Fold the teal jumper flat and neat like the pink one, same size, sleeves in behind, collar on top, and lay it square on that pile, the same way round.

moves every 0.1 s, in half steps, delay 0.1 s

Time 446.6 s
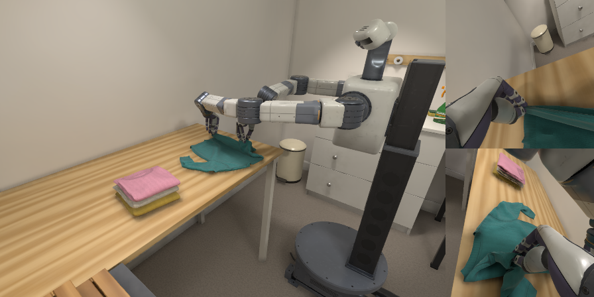C525 R530609522500600499404500471000t515540625i522552626m504552625r488547622l472549609e605560595 L491620572500600500469500405000t514459624i522449626m502453624r487453622l472451609e528564485

R529494533 L507500510
R529500536502502499500 L508500509
R531504539502504499500 L508502509
R533506538500506500500 L508506509500502500500
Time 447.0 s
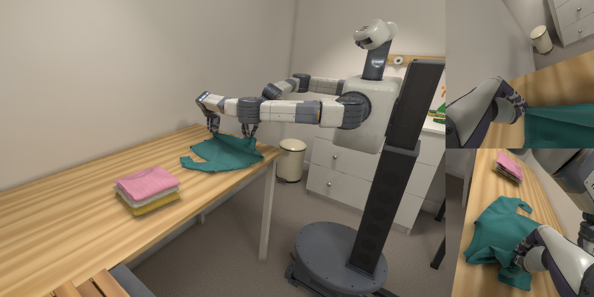C525 R536608530500600500404500472000t515540625i522552626m504552625r488547622l472549609e611559603 L493620574500600500468500405000t514459624i522449626m502453624r487453622l472451609e529564486

R525508531500506500500 L507506507
R514510517500508500500 L503504505
R498508497500510500500 L499504498
R481506479499512498500 L496502493
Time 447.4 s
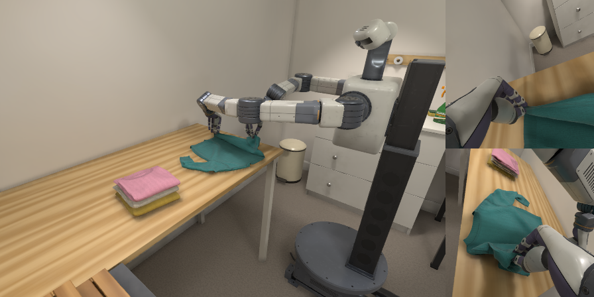C525 R540610534499600500403499478000t515540625i522552626m504552625r488547622l472549609e613560607 L494621575500600500468500405000t514459624i522449626m502453624r487453622l472451609e529565487

R471506467501514497500 L492500491
R466508460502516499500 L492500491
R468510463501516502500 L492502491
R474514472501516502500 L492502491
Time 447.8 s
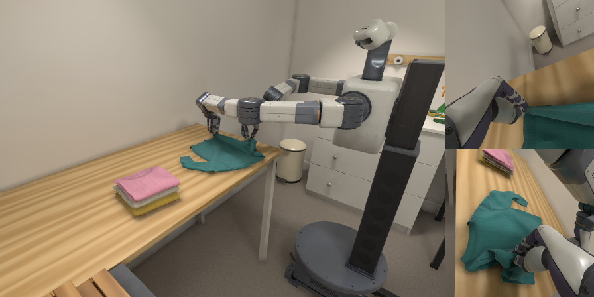C525 R533612526500600500401500489000t515540625i522552626m504552625r488547622l472549609e606560597 L492621573500600500468500405000t514459624i522449626m502453624r487453622l472451609e529565486

R478520478500514500500 L493506493
R482528481500514500500 L496508493
R487534484500514500500e487526473 L497510495
R491536487500512500500e493544478 L495508496
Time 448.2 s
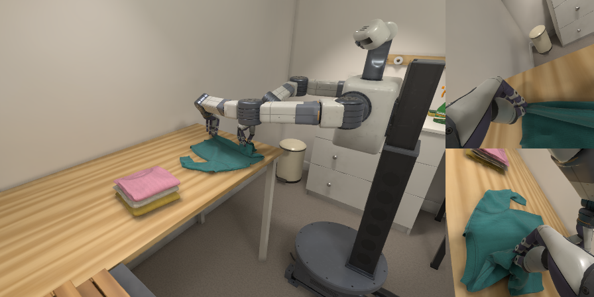C525 R529617522501600500400501499000t514540625i522552626m504552625r488547622l472549609e603563590 L491623572500600500468500405000t514459624i522449626m502453624r487453622l472451609e529567486

R493532493498510501500e496546483 L496508498
R495524496499506503500e498532489 L499506498
R499516498501504502500
R499504498
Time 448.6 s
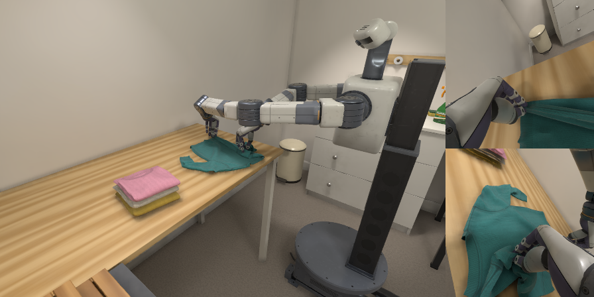C525 R528623521500600500400500505000t514540625i522552626m504552625r488547622l472549609e602570588 L491625571500600500468500405000t514459624i522449626m502453624r487453622l472451609e529567486

L500500500
hold
hold
hold
R502488503500498500500 L501496502
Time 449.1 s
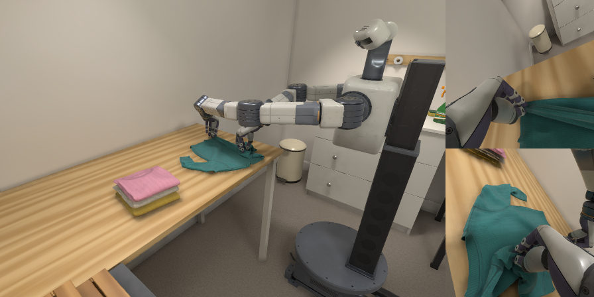C525 R528623521500600500400500505000t514540625i522552626m504552625r488547622l472549609e602570587 L490625571500600500468500405000t514459624i522449626m502453624r487453622l472451609e529567486

R506472508500494500500 L501492502
R509460513499492498500 L503488505
R512454518499490498500 L504486507
R515454523500488500500 L506486508
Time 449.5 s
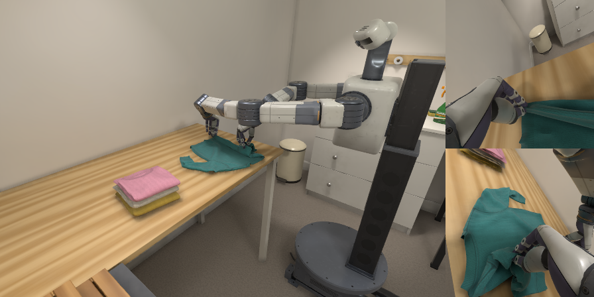C525 R530615523500600500400500499000t514540625i522552626m504552625r488547622l472549609e604566592 L491622572500600500468500405000t514459624i522449626m502453624r487453622l472451609e529566486

R519458528500486500500 L506488508
R523472531500486500500 L508492509
R525484534500488500500 L508496509
R528496539499488498500 L509500511
